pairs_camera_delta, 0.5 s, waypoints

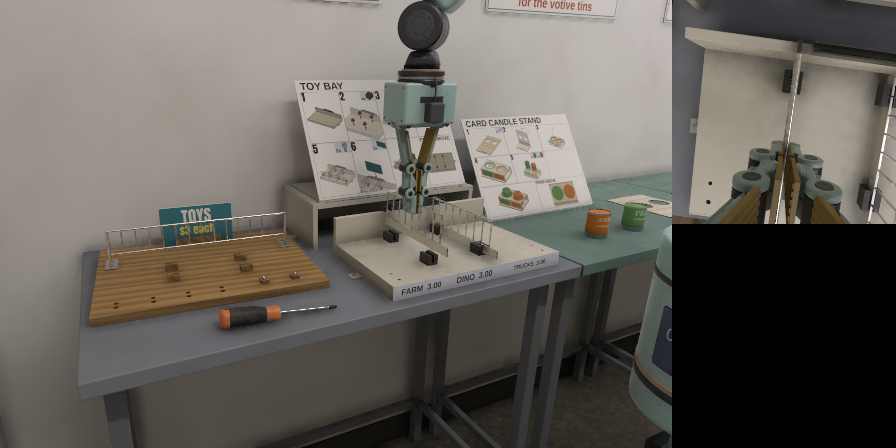R 160 -45 1015, -1 95 31, 90 -12 41, 2. Base. Camera 411, 0 -95 -31

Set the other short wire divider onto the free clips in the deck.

position x=-2 y=+9 z=+5 rotation rx=-0.1 ry=+0.0 rz=-0.2 grip=-2 | base forward=+0 left=+0 turn_left=+0.0
